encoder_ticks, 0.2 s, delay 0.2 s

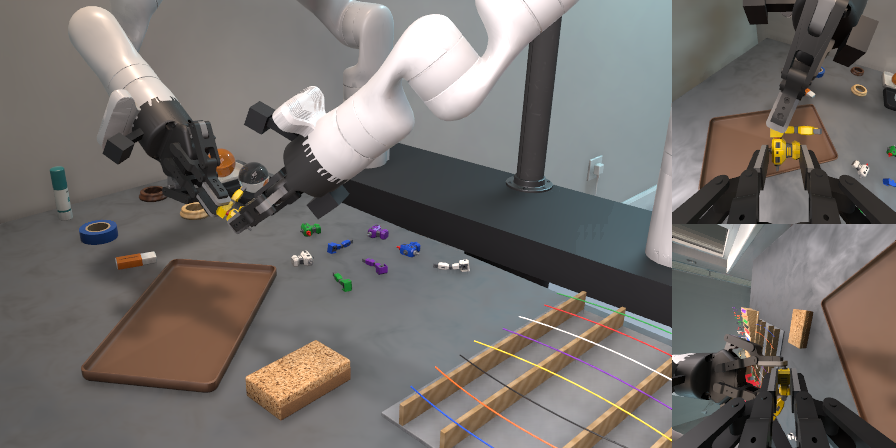R joints -2 54 -7 77 -64 63 42, 652 -50 913, 5 86 -51, 13 -52 -85, 13. L joints -10 50 -37 92 -43 23 -85, 630 5 899, 24 -73 -64, -93 -37 7, 34. Camera 1137 661 1248, -64 -65 -41, -70 71 -1
2024,2659,1970,2926,1324,2768,2527,13,1930,2622,1628,3099,1557,2313,1078,34

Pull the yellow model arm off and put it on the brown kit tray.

2007,2653,1978,2905,1337,2793,2511,0,1930,2622,1632,3100,1558,2315,1076,0
